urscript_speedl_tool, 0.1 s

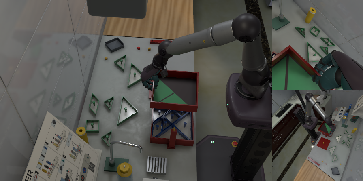R 77 1131 979, 28 96 1, -96 28 -2, 0, tips 17 39 124, 22 55 126, 5 53 125, -12 49 121, -28 51 109. Base. Camera 1363, 0 76 65, 100 0 0

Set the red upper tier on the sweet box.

speedl(in_tool([0.137, 0.008, 0.010, 0.00, 0.00, 0.00]), a=5)
rq_move(255)
set_thumb([0.000, 0.000, 0.000])
set_index([0.000, 0.000, 0.000])
set_middle([0.000, 0.000, 0.000])
set_ring([0.000, 0.000, 0.000])
set_little([0.000, 0.000, 0.000])
set_base([0.000, 0.000, 0.00])
